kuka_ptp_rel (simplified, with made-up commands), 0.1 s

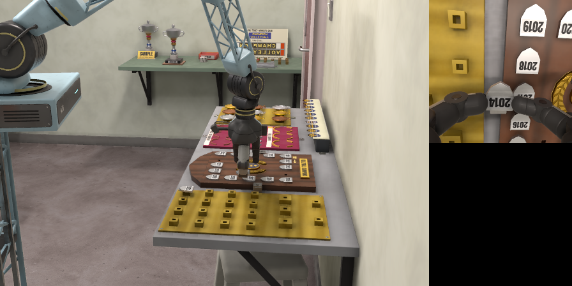R joints 2 52 18 109 -30 23 -42, 661 151 57, 0 6 -100, 19 98 5, 29, tips 0 -28 158, 30 103 172, 0 24 160, -30 103 173. Torso joints 588. Base. Camera 469 -1408 651, 6 95 -30, 100 -7 0

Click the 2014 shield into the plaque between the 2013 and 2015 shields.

PTP_REL {A1 -0.28, A2 1.55, A3 0.74, A4 -3.74, A5 0.46, A6 2.38, A7 -0.60}
GRIP(14.3)
